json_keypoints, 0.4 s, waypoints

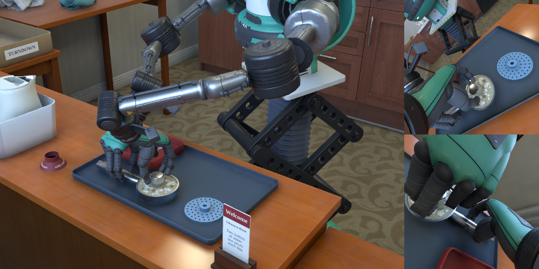R 524 161 25, 2 0 -100, 85 53 2, 19, tips 17 31 123, 25 65 124, 11 65 124, -10 42 56, -22 42 51. L 469 250 62, 1 -1 -100, 88 47 0, 40, tips 15 -19 124, 24 -75 125, 6 -74 125, -10 -40 64, -22 -39 59. Base. Camera 726 1193 680, -32 -82 -47, -93 37 -1
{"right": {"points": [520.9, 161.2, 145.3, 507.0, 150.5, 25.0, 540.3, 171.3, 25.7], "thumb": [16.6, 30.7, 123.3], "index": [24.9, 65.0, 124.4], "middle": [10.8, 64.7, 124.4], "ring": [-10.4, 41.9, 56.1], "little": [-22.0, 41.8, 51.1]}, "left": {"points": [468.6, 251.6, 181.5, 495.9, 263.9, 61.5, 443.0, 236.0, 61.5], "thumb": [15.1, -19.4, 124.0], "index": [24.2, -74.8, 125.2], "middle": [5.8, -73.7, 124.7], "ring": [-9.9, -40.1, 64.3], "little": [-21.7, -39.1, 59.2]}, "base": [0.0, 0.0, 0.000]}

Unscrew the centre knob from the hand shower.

{"right": {"points": [521.7, 160.1, 133.0, 513.2, 152.3, 13.0, 533.9, 165.2, 13.2], "thumb": [21.7, 74.5, 99.2], "index": [21.0, 43.3, 116.2], "middle": [4.6, 41.7, 113.4], "ring": [-10.6, 42.1, 56.0], "little": [-21.5, 41.8, 50.9]}, "left": {"points": [469.7, 250.6, 180.6, 497.3, 238.4, 60.7, 442.8, 262.3, 60.5], "thumb": [15.2, -19.2, 124.0], "index": [24.2, -74.6, 125.2], "middle": [5.8, -73.0, 124.6], "ring": [-9.9, -40.1, 66.3], "little": [-21.6, -39.1, 59.7]}, "base": [-0.1, 0.0, 0.000]}
